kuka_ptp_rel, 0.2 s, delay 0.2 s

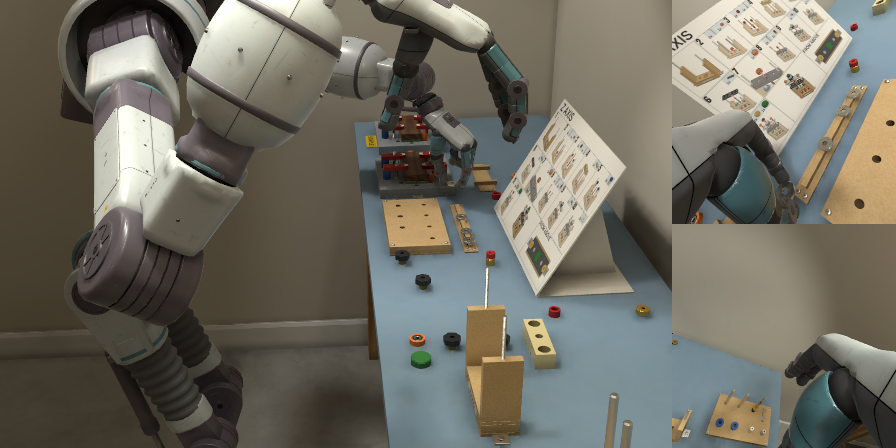R joints 32 70 34 117 69 -112 24, 470 -601 1352, 1 1 -100, 96 -26 1, 119, tips 21 -14 152, 30 130 154, 6 130 155. L joints 33 66 -32 106 67 -49 -7, 615 386 865, -1 1 -100, -84 54 1, 9, tips 22 -37 153, 23 -78 155, 9 -55 79. Torso joints 530. Base. Camera 331 -1613 1696, 0 91 -42, 100 -2 -3

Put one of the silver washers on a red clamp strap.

R: PTP_REL {A1 0.02, A2 0.03, A3 -0.06, A4 -0.01, A5 0.01, A6 0.03, A7 0.03}
L: PTP_REL {A1 1.41, A2 0.14, A3 1.48, A4 -5.71, A5 10.82, A6 -8.34, A7 -19.98}
L: GRIP(0.0)
